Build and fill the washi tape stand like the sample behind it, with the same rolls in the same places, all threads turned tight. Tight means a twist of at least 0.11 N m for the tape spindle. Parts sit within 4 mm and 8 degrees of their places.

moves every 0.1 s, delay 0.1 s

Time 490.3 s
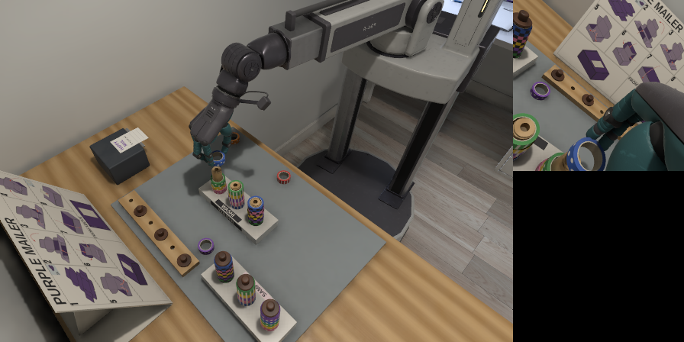C551 R471662392500600500428499431033t515518622i523567623m506565623r491530573l482531565e508614430

Rr500499497l501500499
Rt500507498r500499496l501500498
R498505498t500506499
R495514496501500499500t501510498m500496499r500500497l501500499
R494520496t501514497i499495499m500495498r500499496l501500497
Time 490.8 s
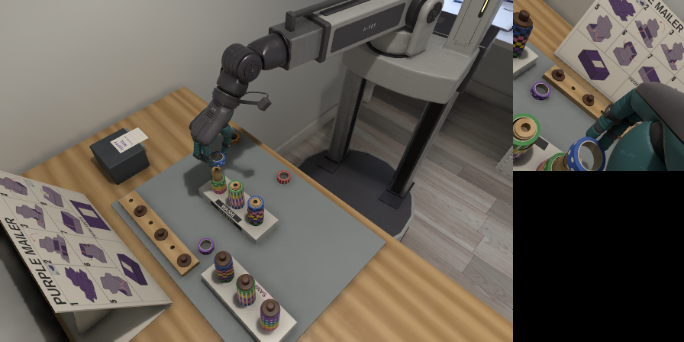C551 R471663392500600500428499431032t515519622i524567623m506565623r491530572l482531564e508615429

R496519498t501516497i499494499m500494498r500499496l501500496
R499517500t501514497i499493499r500499496
R500520500t501512498r500500496l501500497
R500520500t501510498i499494499r500500496
R499518500t501508498i499495499m500495498r500500496l501500498
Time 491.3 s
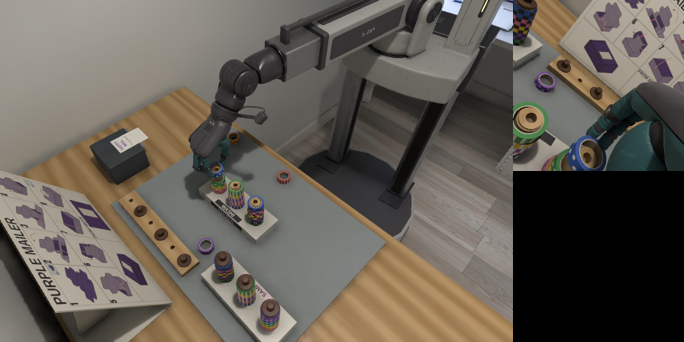C551 R469673391500600500428501431031t515521622i524568623m506565623r492529567l483531559e506622428

R499511500t501507498i500497499m500497499l501500500
Rt501506499r500501500l501500503
R500501499t501507499r500501502l501500504
Rt501513497i499494499m499495498
Rt501517496i499493499m499493498r500500498l501500500
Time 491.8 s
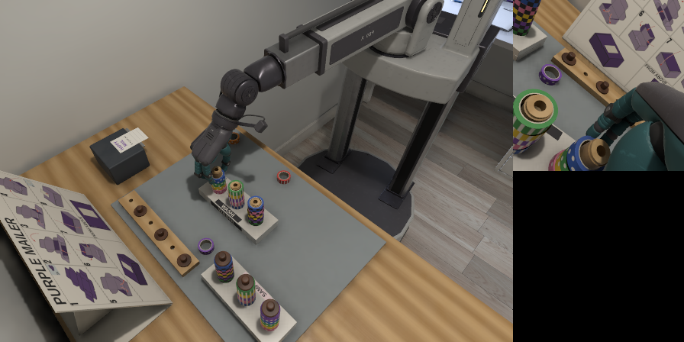C551 R469678391500600500428501431032t515519622i524567623m507565623r492529566l483531559e506627428

R499500500500501500500t501508499i499497500m500497499r500500498l500500499
R499500500500502500500t500499500i500501500m501500500r500500499
R499500499500502500500m501501500
R500500499500502500500t500499500i500501500m500501500
R500498500500503500500t500499500i500501500m500501500
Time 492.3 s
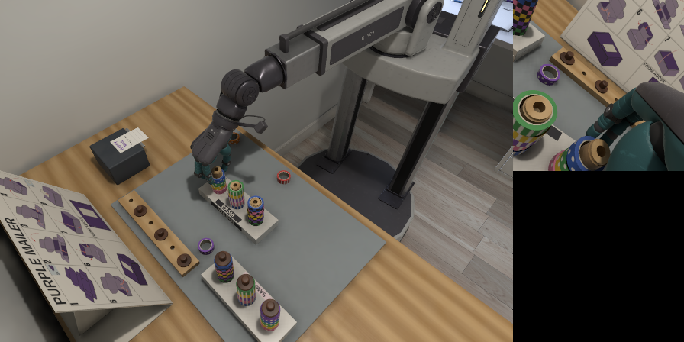C551 R469678391500600500426500432034t515518622i524568623m507566623r492529567l483531559e507627428

R500496500500503500500i500502500m500502500
R499487497500506500500t501495500i500505500m500505500r500500501l500500501
R498473493500510500500t500493500i500510500m500512500r499500503l500501504
R497471480500518500500t500494500i500510500m500513500l500501508
R495483461500527500500t500498500m500509500r499500503l500501506
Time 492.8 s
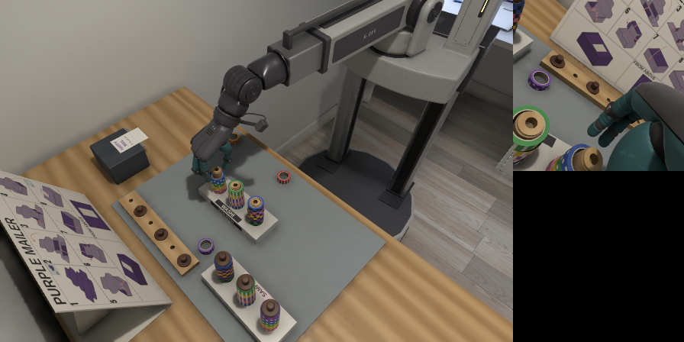C551 R469672390500600500420500440044t515514622i524574623m507572623r492529568l482531560e508622425

R494501447501535500500t500501500r500501503l500501504
R493516444501540500500t500503500r500501503
R494528445500541501500r500501503l500501502
R494536447500540501500r500501503l500501502
R495537456500534501500r500501503l500501502
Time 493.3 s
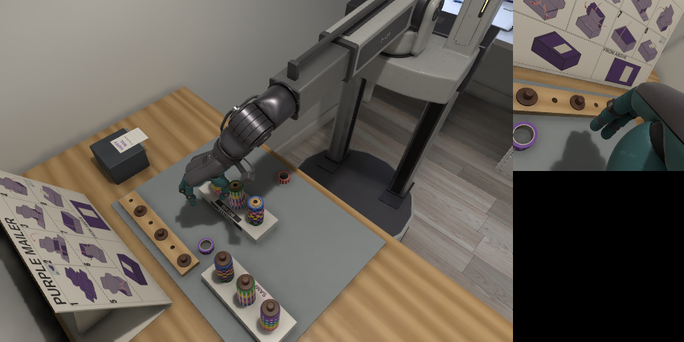C551 R466674366501600500400501497052t515513622i524580623m507581623r492531574l482532566e509623390

R496534468500524501500r500500503l501500504
R498524483500513500500
R499511494500506500500l500500501
Rl500500501
hold
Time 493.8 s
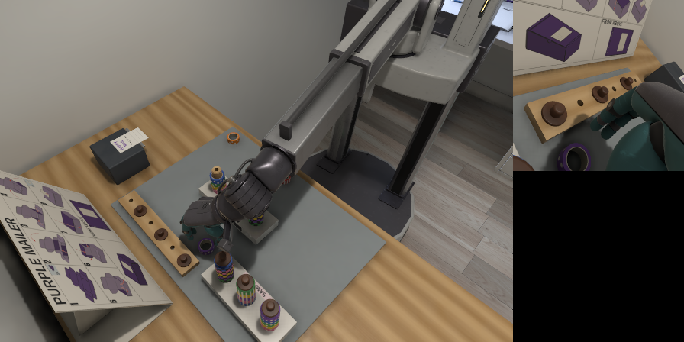C551 R465688351500600501406500535052t515514622i524580623m507581623r492531578l482532570e506636365

hold
hold
hold
R499500501
hold
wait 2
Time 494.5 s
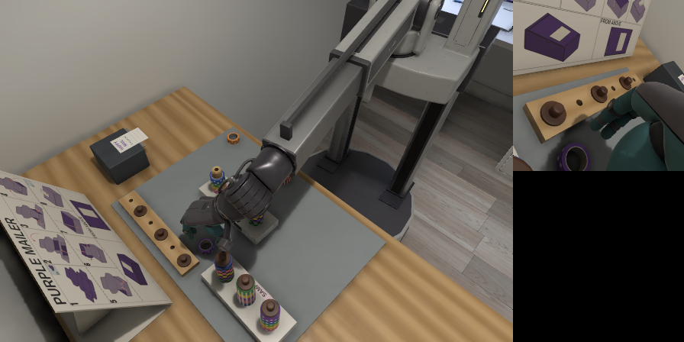C551 R465688352500600501406500535052t515514622i524580623m507581623r492531578l482532570e506636366

R499507500t500503500i500497500m500496500
R499515501499499500500t500507500i500494500m500492500
R499518501t500510500i500491500m500490500
R499517501t500509500i500495500m500494500
R499513500t500506500i500494500m500495500
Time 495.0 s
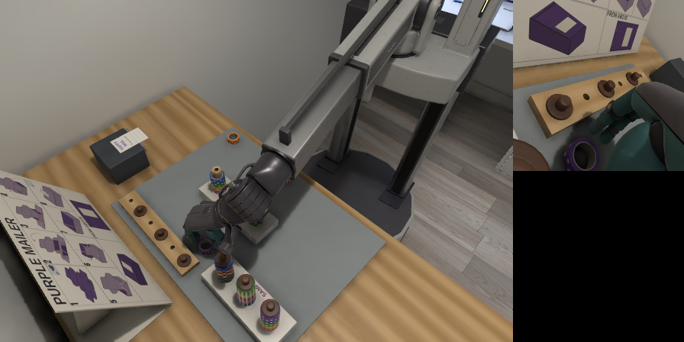C551 R465694352500600500406500534037t515522622i524573623m507572623r492531578l482532570e506640366

R499508500t500499499i499495499m500496499
R499504500t501504498i499492499m499493498r500499497l501500498
Rt501507497r500499496l501499496
Rt501511497i499494499m500495499r500499496
R500501500t501512497i499494499r500499496l501499496
Rt501513497i499493499m500495499r500499496l502500496
